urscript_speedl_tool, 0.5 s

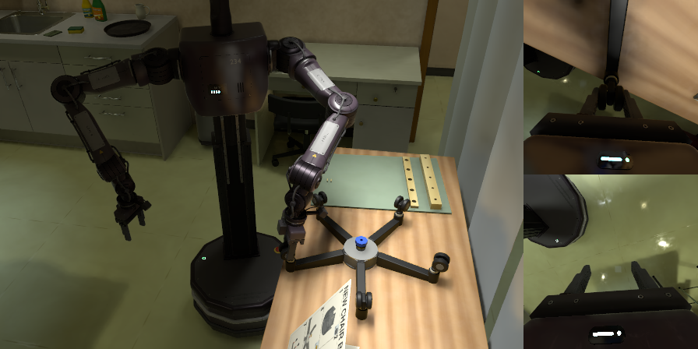R -503 1126 1278, 0 100 0, -40 0 -92, 75. L 41 1041 1065, -16 99 -2, 17 0 -98, 41. Base. Camera 1127, -2 58 82, 100 4 0

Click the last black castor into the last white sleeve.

speedl(in_tool([-0.001, -0.002, -0.001, 0.00, 0.00, 0.00]), a=5) # right
rq_move(81) # right
speedl(in_tool([0.000, -0.002, -0.001, 0.00, 0.00, 0.00]), a=5) # left
rq_move(135) # left
set_base([0.000, 0.000, 0.000])
